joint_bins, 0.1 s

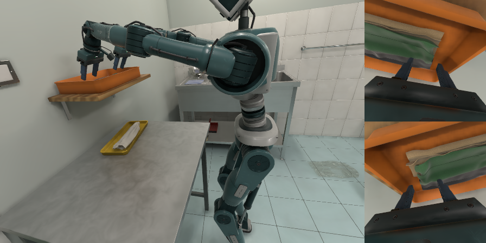R joints 108 10 -94 38 90 -73 -152, 720 -132 1234, 52 6 -85, -3 100 6, 60. L joints 109 5 -99 34 94 -73 -151, 719 105 1231, 52 -5 -85, 2 100 -5, 60. Torso joints 472. Base. Camera 55 773 1330, 29 -86 -42, -96 -27 -10

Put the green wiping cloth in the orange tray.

129 126 129 126 128 127 128 139 129 126 129 126 128 126 128 138 128 128 128 128
